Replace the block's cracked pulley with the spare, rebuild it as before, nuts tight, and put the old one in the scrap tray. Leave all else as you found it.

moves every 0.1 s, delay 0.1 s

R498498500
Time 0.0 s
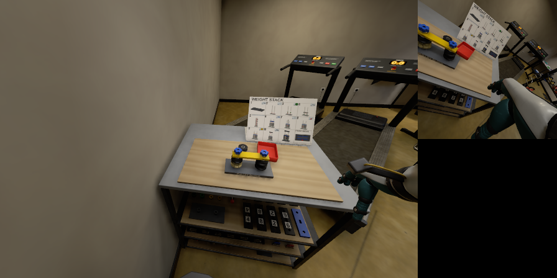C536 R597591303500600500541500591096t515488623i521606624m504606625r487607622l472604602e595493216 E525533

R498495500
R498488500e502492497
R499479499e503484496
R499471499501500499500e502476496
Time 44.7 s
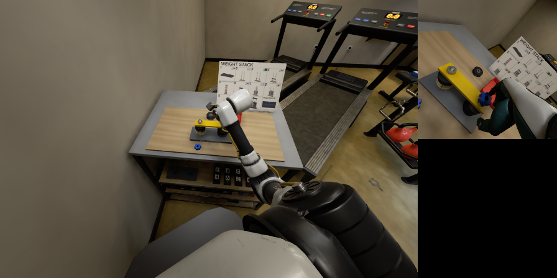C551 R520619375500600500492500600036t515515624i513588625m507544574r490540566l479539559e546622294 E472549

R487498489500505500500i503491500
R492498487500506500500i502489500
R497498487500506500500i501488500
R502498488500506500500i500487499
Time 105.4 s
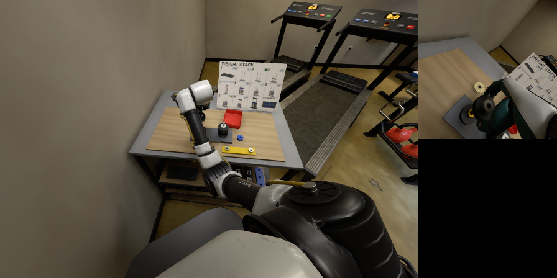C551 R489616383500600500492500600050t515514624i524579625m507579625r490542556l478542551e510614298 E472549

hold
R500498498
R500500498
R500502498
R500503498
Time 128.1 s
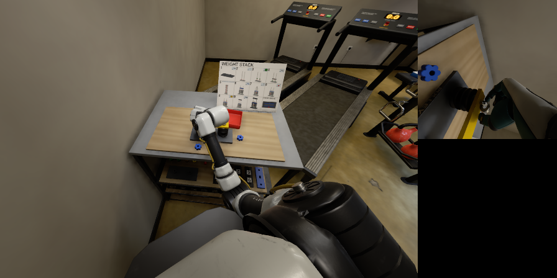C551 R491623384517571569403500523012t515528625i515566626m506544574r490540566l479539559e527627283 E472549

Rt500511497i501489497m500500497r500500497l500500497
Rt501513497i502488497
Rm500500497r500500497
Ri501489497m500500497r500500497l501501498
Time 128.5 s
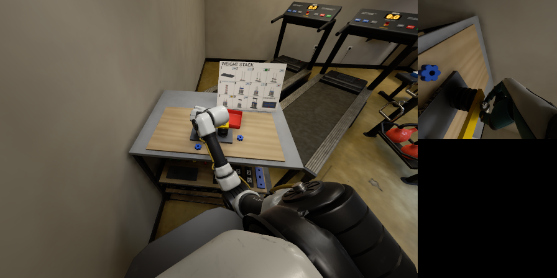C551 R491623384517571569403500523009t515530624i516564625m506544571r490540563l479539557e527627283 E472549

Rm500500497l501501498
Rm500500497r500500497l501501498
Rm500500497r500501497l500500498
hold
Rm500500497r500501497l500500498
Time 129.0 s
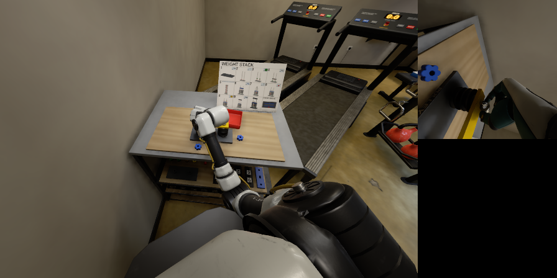C551 R491623384517571568403500523009t515530624i515564625m506544566r490541558l479540553e527627283 E472549

hold
R499497499
R500495500m500501498r500501499l500501499
R500490501
R500484501499500501500
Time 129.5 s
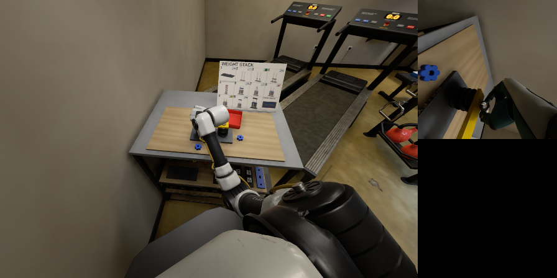C551 R491622385517571568403500523010t515530624i515564625m506545563r490542557l478541552e527626284 E472549

R500481501495502504500
R500481501490505507500
R500483501486507510500
R500486501484507511500
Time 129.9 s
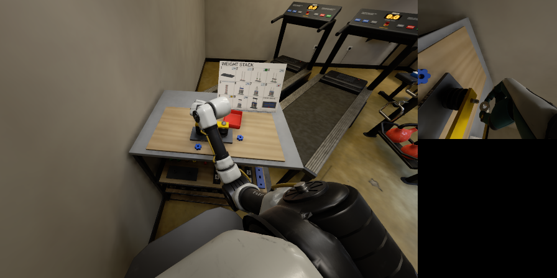C551 R491616385513580559404495529010t515530624i515564625m506545563r490542556l478541551e527623292 E472549

R501490501484507511500
R500492500484507511500
R500493500484507512500
R500495500485507511500
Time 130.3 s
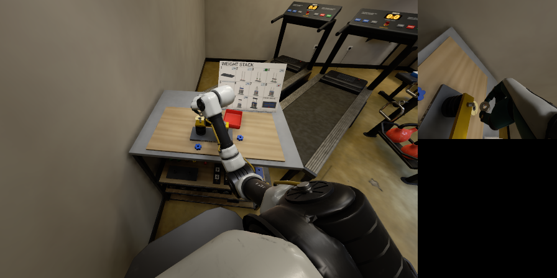C551 R491613385505592538409488540010t515530624i515564625m506545563r490542556l478541551e532618300 E472549

R501496500485507510500
R500497500485506510500
R500497500486506511500
R500497499486507511500
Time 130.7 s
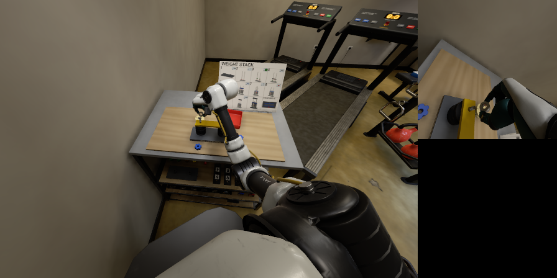C551 R491613385494598519415485550010t515530624i515564625m506545563r490542556l478541551e537615305 E472549

R500498499486507510500
R500498499486506510500
R501498500485506510500
R501498500486506510500
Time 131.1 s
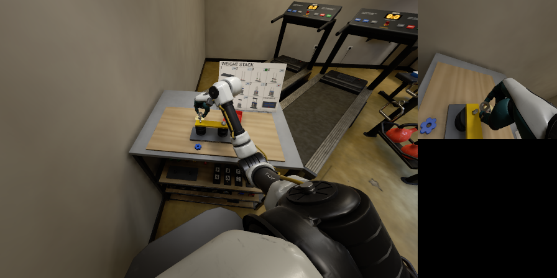C551 R490613384481598500422485561010t515530624i515564625m506545563r490542556l478541551e543612308 E472549

R500499500486507510500
R500500499486507510500
R501500499485507510500
R501500499486506510500
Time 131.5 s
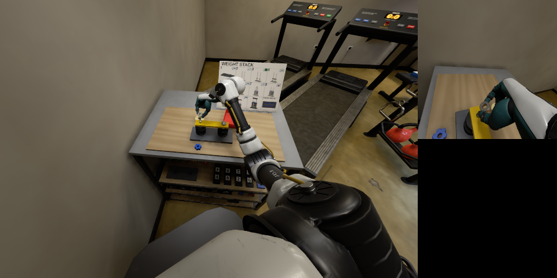C551 R490613384467593483430488571010t515530624i515564625m506545563r490542556l478541551e548609310 E472549

R501501499486506511500
R501502499486507511500
R501502500485507510500
R501502500486506510500
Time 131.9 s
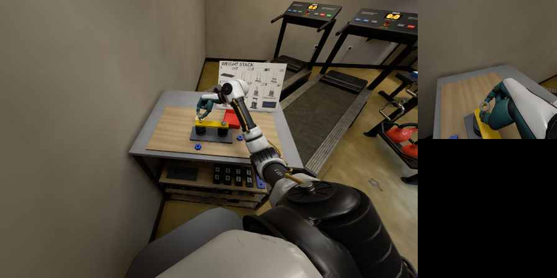C551 R490614383452582469438494579010t515530624i515564625m506545563r490542556l478541551e553608310 E472549

R501502500487506509500
R501502499490505507500
R500500499494503505500
R500499498497501502500
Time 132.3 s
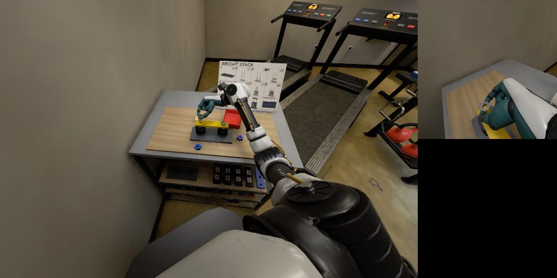C551 R490615384442571461444500583010t515530624i515564625m506545563r490542556l478541551e556607310 E472549

hold
hold
hold
R499499499
R499501499
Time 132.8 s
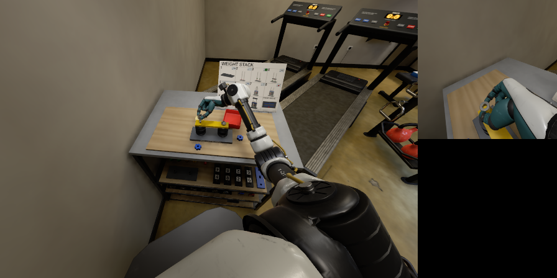C551 R490615383441571460444500583010t515530624i515564625m506545563r490542556l478541551e556607310 E472549

R500503499
R500504498
R500504498
R499504498
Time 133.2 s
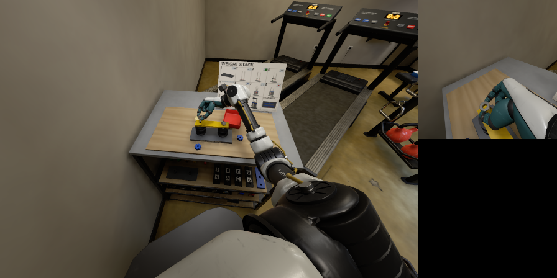C551 R490617383441571460444500583010t515530624i515564625m506545563r490542556l478541551e556608309 E472549

R500505499
R500505498
R500504498
R499503498
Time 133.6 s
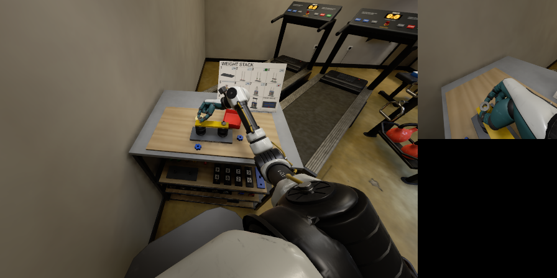C551 R490620383441571460444500583010t515530624i515564625m506545563r490542556l478541551e556609308 E472549

R499504499t500511497i502489497r499501499
R499504499
R499504499
R500504499
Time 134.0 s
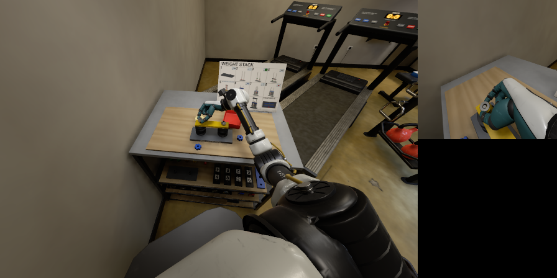C551 R490622384441571460444500583010t514530624i516564625m506545563r489543556l478541551e555609308 E472549

R500503498
hold
R499499498
hold
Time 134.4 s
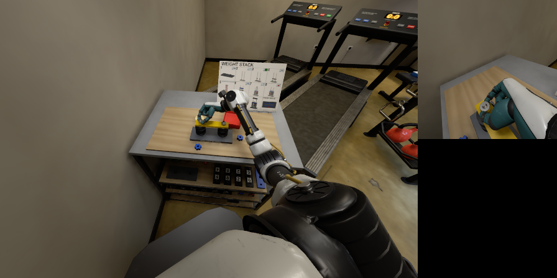C551 R490623383441571460444500583010t514530624i516564625m506545563r489543556l478541551e555609308 E472549

hold
Rt501508498i501492498
Rt500503499i500497499
Rt500499500i500501500
Rt500497500i500503500
Rt500495500i500505500
Rt501486500i500514500m500499505r500498504l500499502
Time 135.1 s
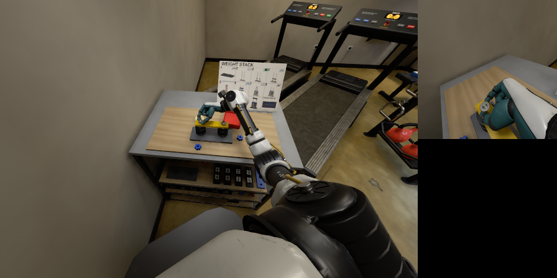C551 R490623383441571460444500583013t514527624i515566625m506545563r489543556l478541551e555610308 E472549

Rt501488500i500511500m500498507r500499504l501498506
Rt501492500m500498507r500498507
Rm500500506l500500502
Rm500500505r500499505l500500502
